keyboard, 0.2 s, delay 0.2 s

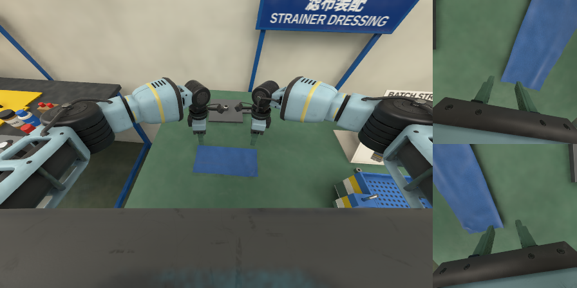R 162 501 388, -1 99 -14, 21 14 97, 45. L -64 499 390, 0 99 -11, 4 -11 -99, 45. Base. Head 0 54. Camera 568, 0 81 58, 100 0 0

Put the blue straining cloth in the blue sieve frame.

R> a3 r3 k1 e7 l1 L> r5 s19 i2 q7 j1
